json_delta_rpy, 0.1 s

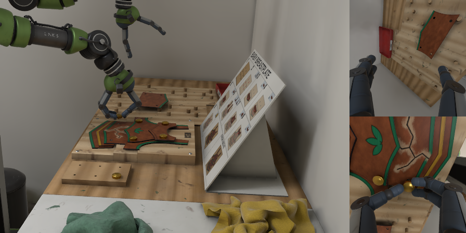R 371 -64 19, 0 0 -100, -98 -18 0, 13, tips 0 -16 129, 12 15 130, -12 14 130. L 442 269 196, 58 8 -81, -80 -11 -59, 126, tips 0 75 145, 12 -74 147, -12 -74 147. Base. Camera 465 -1261 453, 6 94 -33, 100 -5 4

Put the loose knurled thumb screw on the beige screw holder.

{"right": {"position": {"x": 0.4, "y": -4.1, "z": 2.8}, "rotation": {"roll": -0.1, "pitch": 0.1, "yaw": -1.0}, "grip": 0.00}}
